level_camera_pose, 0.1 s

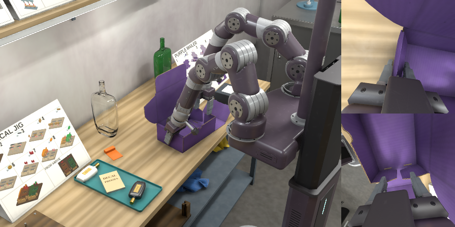R 146 1009 1642, -1 100 2, -73 -2 68, 65. L -10 1067 1481, -27 93 25, 67 -1 74, 32. Base. Camera 1882, 0 53 85, 100 1 0
R536752660499600502427498568065 L498767620473593525567499574032 B500500500

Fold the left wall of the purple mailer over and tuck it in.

R537755660500600500426499568066 L497768620473593525567500574030
